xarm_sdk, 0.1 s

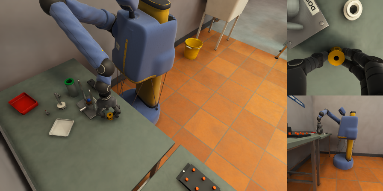R 490 373 828, -1 0 -100, -91 42 1, 31, tips 0 -27 176, 15 26 178, -15 26 177. Base. Camera 705 942 1697, -42 -50 -76, -79 61 4
arm.set_servo_cartesian([490.1, 372.7, 828.0, 179.5, -0.3, -114.8])
arm.set_gripper_position(170)
arm.move_thumb(0.0, -27.1, 176.2)
arm.move_index(15.2, 25.9, 177.6)
arm.move_middle(-15.2, 25.8, 177.5)
base.move(0.0, 0.0, 0.0)

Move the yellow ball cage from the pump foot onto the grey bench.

arm.set_servo_cartesian([490.1, 372.9, 830.4, 179.6, -0.3, -114.8])
arm.set_gripper_position(194)
arm.move_thumb(0.0, -29.0, 176.1)
arm.move_index(15.2, 27.7, 177.6)
arm.move_middle(-15.2, 27.7, 177.4)
